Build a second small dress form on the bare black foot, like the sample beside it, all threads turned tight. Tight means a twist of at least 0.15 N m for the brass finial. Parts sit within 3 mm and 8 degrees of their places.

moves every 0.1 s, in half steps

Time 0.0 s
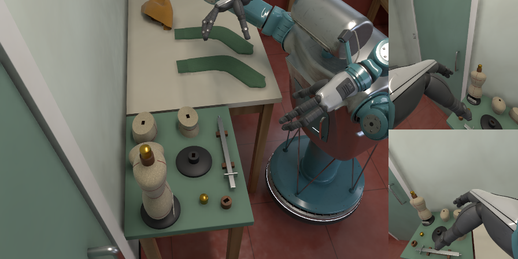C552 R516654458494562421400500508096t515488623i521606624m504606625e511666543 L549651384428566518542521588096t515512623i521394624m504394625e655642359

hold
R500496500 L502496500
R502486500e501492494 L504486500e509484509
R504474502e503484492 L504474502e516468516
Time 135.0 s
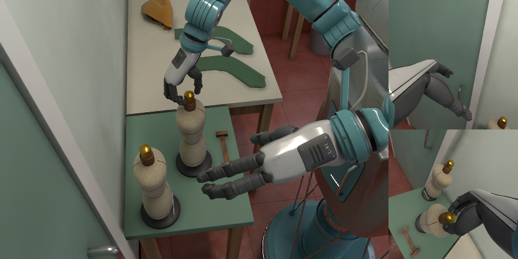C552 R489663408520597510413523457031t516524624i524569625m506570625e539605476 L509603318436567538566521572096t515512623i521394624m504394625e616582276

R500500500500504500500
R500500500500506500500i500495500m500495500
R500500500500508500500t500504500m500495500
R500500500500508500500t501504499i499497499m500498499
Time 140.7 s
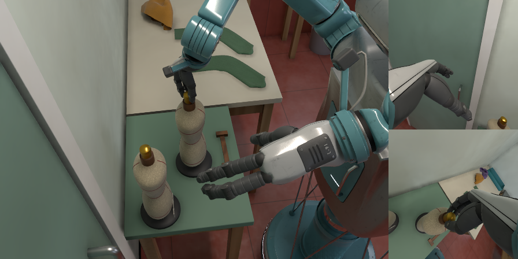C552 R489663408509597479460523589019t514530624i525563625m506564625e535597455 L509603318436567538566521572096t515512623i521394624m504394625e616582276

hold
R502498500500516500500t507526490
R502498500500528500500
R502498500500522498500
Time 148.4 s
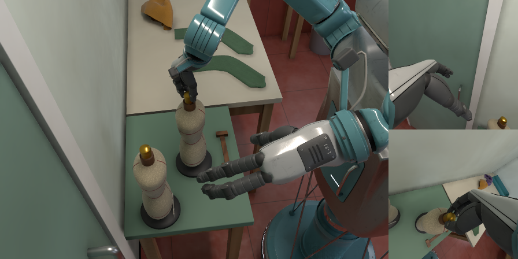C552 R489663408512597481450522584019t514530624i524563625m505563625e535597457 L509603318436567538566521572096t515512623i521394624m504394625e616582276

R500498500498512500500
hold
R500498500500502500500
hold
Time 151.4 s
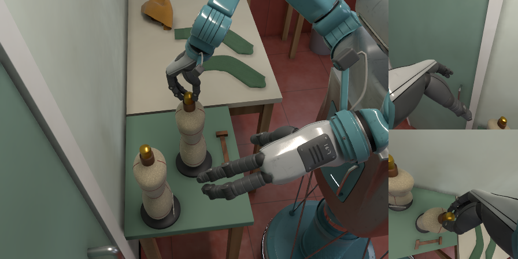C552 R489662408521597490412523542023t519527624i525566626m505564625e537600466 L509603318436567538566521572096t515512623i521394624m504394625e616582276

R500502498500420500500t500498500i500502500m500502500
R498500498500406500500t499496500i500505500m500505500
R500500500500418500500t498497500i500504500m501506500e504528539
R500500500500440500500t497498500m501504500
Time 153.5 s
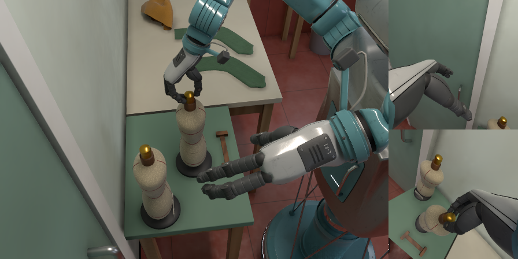C552 R489663408523597505405523481023t515527624i524564625m506565625e537607475 L509603318436567538566521572096t515512623i521394624m504394625e616582276

R500500500500506500500t500501500i500499500m500501500
R500500500500508500500t501512497i499494498m500496498
R500500502500520500500t502520494i498489497m499492496
R500498502500532500500t502520493i498489496m499491496
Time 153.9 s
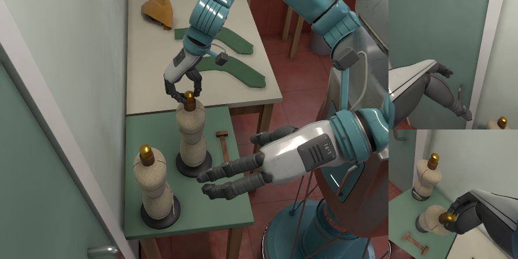C552 R489663408523597503403523489020t515529624i524564625m506564625e537606475 L509603318436567538566521572096t515512623i521394624m504394625e616582276

R500498500500540502500t503520494i498488497m500491497
R500498500500542502500e502480480
R500498502500538500500
R500498502500532500500t505521493i498488496m499490496
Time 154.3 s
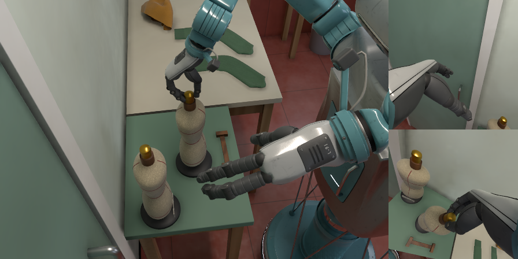C552 R489663408522597496404523516019t512529624i524563626m507564625e537603471 L509603318436567538566521572096t515512623i521394624m504394625e616582276

R500498500500520500500t507523492i498488495m499488495
R500498500t508525491i498487495
Rt509525491m499487495
Rt510525491
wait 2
Rt510523492i497488496m500488495
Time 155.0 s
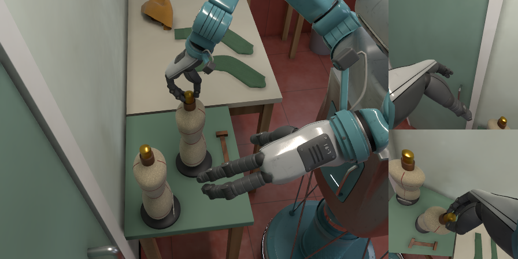C552 R489663408522597494406523524018t511530624i525562625m506564625e537602470 L509603318436567538566521572096t515512623i521394624m504394625e616582276

R500496500
Rt511522492m499489495
hold
Rt511521493i497488496
R500500500500500500500
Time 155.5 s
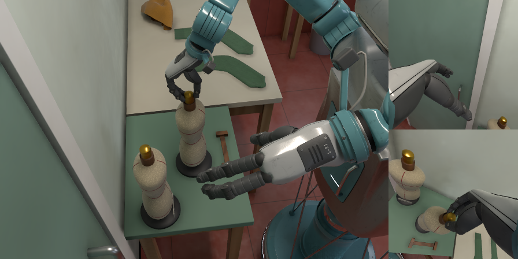C552 R489663408522597494406523524019t513530624i525563626m506564625e537602470 L509603318436567538566521572096t515512623i521394624m504394625e616582276

Rm500490496
hold
hold
hold
R500500500500478500500
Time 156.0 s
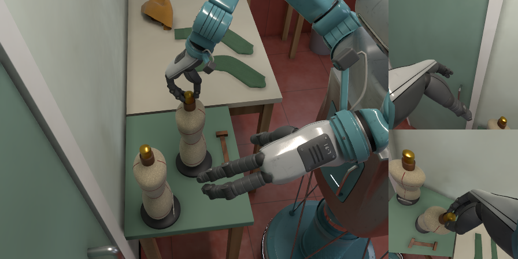C552 R489663408522597495405522522019t514530624i524563626m506563625e537602470 L509603318436567538566521572096t515512623i521394624m504394625e616582276

R500500498500454500500
R500500500500448500500
R500500498500454500500t507522492i497486495
R500500500500472500500
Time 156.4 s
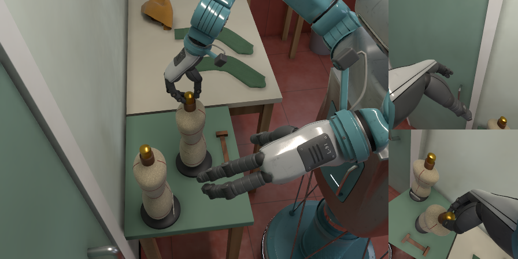C552 R489663408522598502403522488018t520529624i524564626m506561624e537606475 L509603318436567538566521572096t515512623i521394624m504394625e616582276

Rt502523492i497485495m500493497
Rt500517495i498487496m500496498
Rt499516495
hold
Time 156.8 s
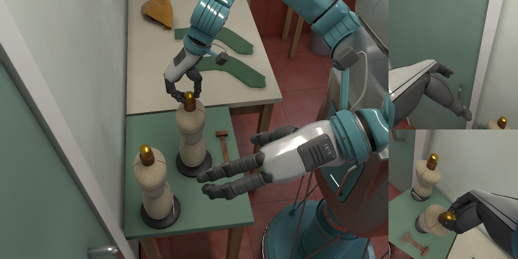C552 R489663408522598503403522487019t520529624i524564626m505561624e537607476 L509603318436567538566521572096t515512623i521394624m504394625e616582276

Rt499517495
hold
hold
hold
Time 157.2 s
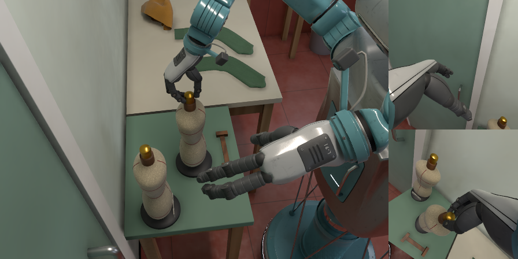C552 R489663408522598503403522487019t519529624i524564626m505561624e537607476 L509603318436567538566521572096t515512623i521394624m504394625e616582276

R500502498502494498500
R500502498502490498500t499517495
R500502498500492500500
Rt499520493i498487495m501495498
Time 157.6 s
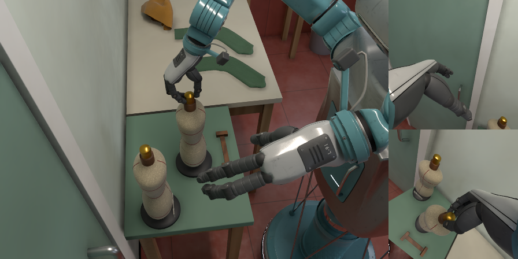C552 R489663408522597504404523482019t518529624i524564626m505561624e537607475 L509603318436567538566521572096t515512623i521394624m504394625e616582276

Rt500523492i498485495m501493497
Rt500525491m500492497
Rt500526490i497484494
R502500500t500513496i498492497m500496498
Rt500499500i500499500m501500500
R500498500i500501500m500501500
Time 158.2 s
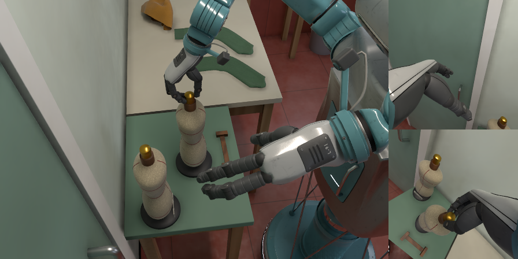C552 R490663408522597504404522482020t517528624i524564626m506562624e537607476 L509603318436567538566521572096t515512623i521394624m504394625e616582276

Rt500498500i500501500m500502500
R500494500t500498500i500502500m500502500
R500488500t500498500i500502500m500503500e504490496
R500480500t499493500i500509500m500509500
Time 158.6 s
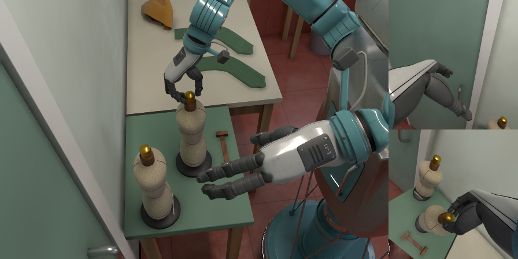C552 R490662408522597504404523482025t517526624i524567626m506565625e537607476 L509603318436567538566521572096t515512623i521394624m504394625e616582276

R504474500t499491500i500510499m500511500
R512464501t499493500
R524458503i500503500
R542456505t499499500
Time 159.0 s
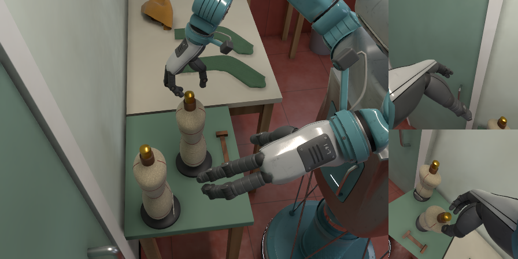C552 R492655408522597504404522482043t516518624i524576625m506576625e540604476 L509603318436567538566521572096t515512623i521394624m504394625e616582276

R560458507
R576460509e538476522
R585466510e541478525
R581474509e538484522
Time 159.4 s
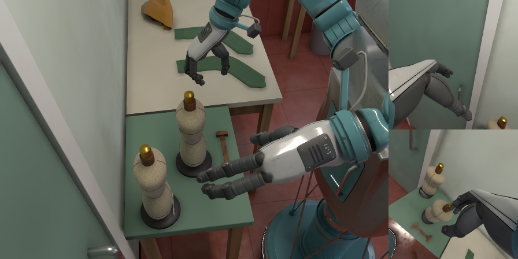C552 R507647410522598504404522482044t515517624i524576625m506576625e547600481 L509603318436567538566521572096t515512623i521394624m504394625e616582276

R570480508
R552484506
R534490504
R518494502e500504504
